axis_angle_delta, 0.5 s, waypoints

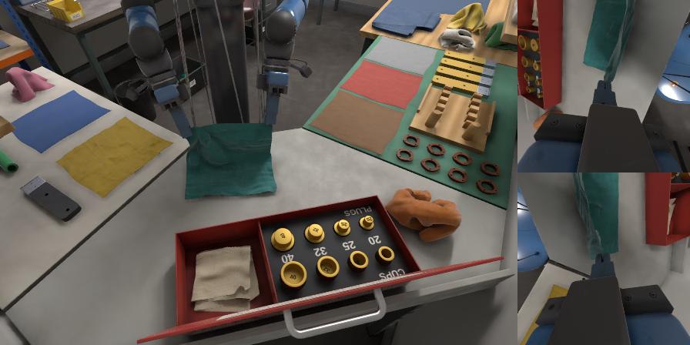R 387 -98 135, 43 26 -86, 88 11 47, 2. L 359 127 136, 48 -15 -86, -88 -10 -47, 0. Base. Camera 947 58 625, -64 4 -77, 8 100 -2

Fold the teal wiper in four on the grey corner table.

right position: 2.5 -0.2 -0.4; rotation: -0.24 0.92 -0.32 6.5; gripper: 0.0
left position: 3.4 0.0 -0.4; rotation: -0.21 0.91 -0.36 6.3; gripper: 0.1
base: 0.0 0.0 0.0
